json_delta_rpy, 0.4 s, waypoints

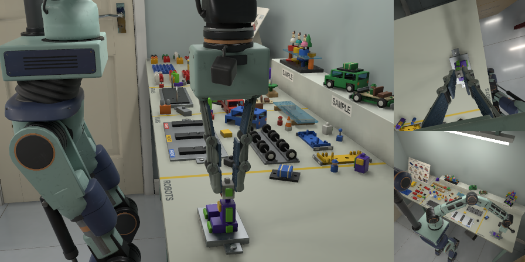R 300 -568 95, 0 1 -100, -100 0 0, 18. Base. Camera 183 -1118 349, 13 94 -32, 99 -14 -1

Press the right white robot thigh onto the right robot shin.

{"arm": {"position": {"x": 0.2, "y": -0.1, "z": -5.2}, "grip": 0.06}, "base": {"forward": 0.0, "left": 0.2, "turn_left": 0.0}}
